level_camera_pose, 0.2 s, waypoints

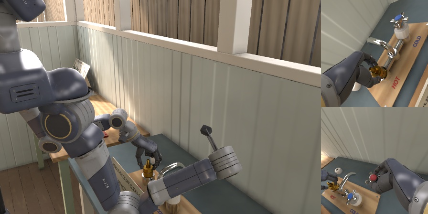R 159 520 824, -42 70 57, 80 0 59, 12, tips 15 28 124, 15 64 125, 6 45 62, -10 43 55, -22 42 51. L -53 647 1033, 0 100 0, -100 0 0, 33, tips 15 -23 124, 24 -71 125, 6 -71 125, -9 -40 58, -21 -40 53. Base. Camera 740, 0 35 94, 100 0 0
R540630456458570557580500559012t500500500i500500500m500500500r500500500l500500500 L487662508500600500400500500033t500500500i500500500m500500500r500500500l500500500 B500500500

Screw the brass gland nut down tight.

R540630456458570557580500559000t505538483i508463480 L487662508500600500409500542018t502473492i498513497m499513495r499499499l500499499
